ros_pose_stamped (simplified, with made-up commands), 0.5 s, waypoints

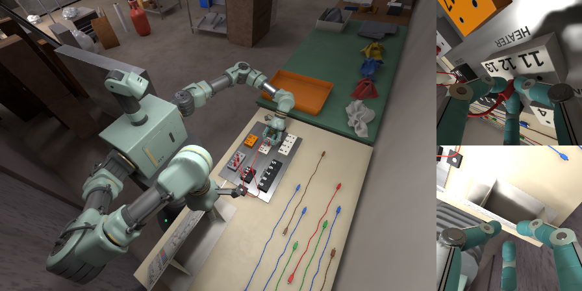R 435 -123 369, 0 0 -100, -1 -100 0, 23, tips 0 -20 147, 17 10 146, -17 9 146. L 421 408 63, 0 -62 -78, 0 78 -62, 10, tips 0 15 147, 12 -5 144, -10 -1 142. Base. Camera 623 -236 947, -40 44 -80, 82 56 -10
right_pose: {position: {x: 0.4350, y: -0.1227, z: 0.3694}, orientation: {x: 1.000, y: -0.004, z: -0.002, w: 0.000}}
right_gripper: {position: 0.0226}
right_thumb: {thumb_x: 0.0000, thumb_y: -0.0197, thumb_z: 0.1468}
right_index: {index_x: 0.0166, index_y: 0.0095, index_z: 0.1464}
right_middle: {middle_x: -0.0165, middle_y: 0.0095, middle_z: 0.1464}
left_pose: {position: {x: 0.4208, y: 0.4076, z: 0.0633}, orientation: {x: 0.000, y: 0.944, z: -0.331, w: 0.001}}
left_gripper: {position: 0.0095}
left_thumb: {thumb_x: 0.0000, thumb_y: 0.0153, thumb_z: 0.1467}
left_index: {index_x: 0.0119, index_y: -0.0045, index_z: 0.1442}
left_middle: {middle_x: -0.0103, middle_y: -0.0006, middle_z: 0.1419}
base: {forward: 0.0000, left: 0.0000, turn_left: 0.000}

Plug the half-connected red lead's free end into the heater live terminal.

right_pose: {position: {x: 0.4354, y: -0.1222, z: 0.3693}, orientation: {x: 1.000, y: -0.008, z: -0.004, w: -0.002}}
right_gripper: {position: 0.0221}
right_thumb: {thumb_x: 0.0000, thumb_y: -0.0198, thumb_z: 0.1468}
right_index: {index_x: 0.0168, index_y: 0.0097, index_z: 0.1465}
right_middle: {middle_x: -0.0168, middle_y: 0.0097, middle_z: 0.1466}
left_pose: {position: {x: 0.4197, y: 0.4084, z: 0.0551}, orientation: {x: 0.000, y: 0.944, z: -0.329, w: 0.001}}
left_gripper: {position: 0.0000}
left_thumb: {thumb_x: 0.0000, thumb_y: 0.0129, thumb_z: 0.1459}
left_index: {index_x: -0.0035, index_y: 0.0011, index_z: 0.1352}
left_middle: {middle_x: 0.0050, middle_y: 0.0018, middle_z: 0.1336}
base: {forward: 0.0008, left: 0.0000, turn_left: 0.001}
